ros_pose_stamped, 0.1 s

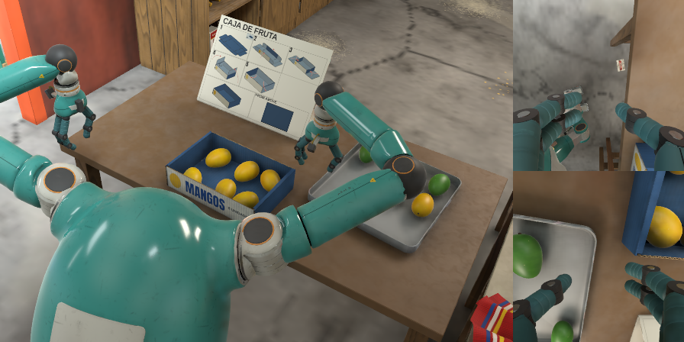R 531 -265 910, 11 4 -99, 13 99 5, 63, tips 0 -41 146, 12 39 147, -12 39 147. L 353 358 954, -1 -1 -100, 95 -30 -1, 39, tips 0 29 145, 12 -27 146, -12 -27 146. Base. Camera -627 -400 1839, 74 19 -64, 29 -96 5
right_pose: {position: {x: 0.5310, y: -0.2648, z: 0.9102}, orientation: {x: 0.068, y: 0.996, z: 0.023, w: 0.055}}
right_gripper: {position: 0.0626}
right_thumb: {thumb_x: 0.0000, thumb_y: -0.0406, thumb_z: 0.1457}
right_index: {index_x: 0.0115, index_y: 0.0391, index_z: 0.1470}
right_middle: {middle_x: -0.0115, middle_y: 0.0391, middle_z: 0.1467}
left_pose: {position: {x: 0.3532, y: 0.3581, z: 0.9536}, orientation: {x: 0.805, y: 0.593, z: -0.004, w: 0.000}}
left_gripper: {position: 0.0391}
left_thumb: {thumb_x: 0.0000, thumb_y: 0.0288, thumb_z: 0.1450}
left_index: {index_x: 0.0115, index_y: -0.0274, index_z: 0.1465}
left_middle: {middle_x: -0.0115, middle_y: -0.0275, middle_z: 0.1464}
base: {forward: 0.0000, left: 0.0000, turn_left: 0.000}

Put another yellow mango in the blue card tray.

right_pose: {position: {x: 0.5598, y: -0.3225, z: 0.9102}, orientation: {x: 0.093, y: 0.993, z: 0.015, w: 0.074}}
right_gripper: {position: 0.0631}
right_thumb: {thumb_x: 0.0000, thumb_y: -0.0409, thumb_z: 0.1457}
right_index: {index_x: 0.0115, index_y: 0.0395, index_z: 0.1470}
right_middle: {middle_x: -0.0115, middle_y: 0.0395, middle_z: 0.1467}
left_pose: {position: {x: 0.3532, y: 0.3580, z: 0.9534}, orientation: {x: 0.805, y: 0.594, z: -0.004, w: 0.000}}
left_gripper: {position: 0.0395}
left_thumb: {thumb_x: 0.0000, thumb_y: 0.0283, thumb_z: 0.1448}
left_index: {index_x: 0.0115, index_y: -0.0270, index_z: 0.1465}
left_middle: {middle_x: -0.0115, middle_y: -0.0268, middle_z: 0.1465}
